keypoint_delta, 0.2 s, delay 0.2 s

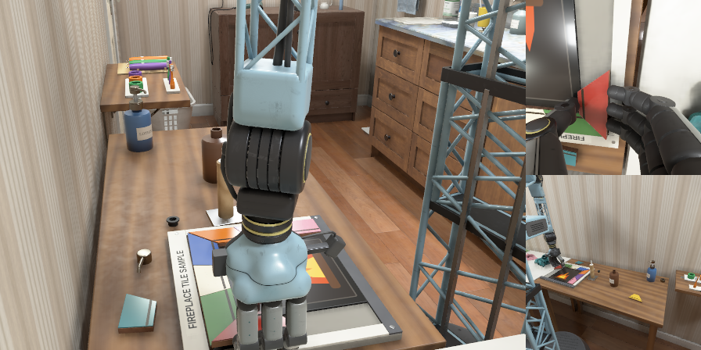R 3 481 543, -2 100 9, 23 9 -97, 44, tips 0 -69 178, 30 -1 169, 0 -1 169, -30 -1 169. Camera 514, 0 41 91, 100 -1 0

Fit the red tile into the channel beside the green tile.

R500499499495498521505503482t500484496i500505503m500505503r500505504
